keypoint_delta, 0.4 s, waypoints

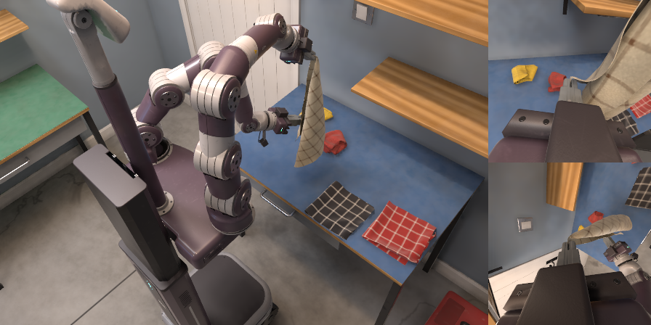R 125 720 1006, 50 73 47, -24 64 -73, 1. L 109 1043 1070, 84 41 36, 39 1 -92, 2. Base. Camera 2066, -7 76 65, 100 9 0

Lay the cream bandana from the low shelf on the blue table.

R511502495480506507490498511 L486478521502507478509508471
